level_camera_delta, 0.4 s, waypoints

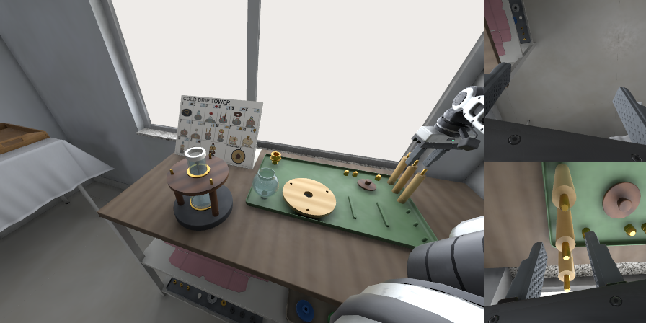R 588 316 457, 2 99 14, -99 0 13, 42. L -372 -6 2, 0 100 1, -64 1 -77, 110. Base. Head -31 35. Camera 465, 0 57 82, 100 0 0

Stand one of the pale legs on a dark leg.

R501545506500500500500 L500500500 B500500500
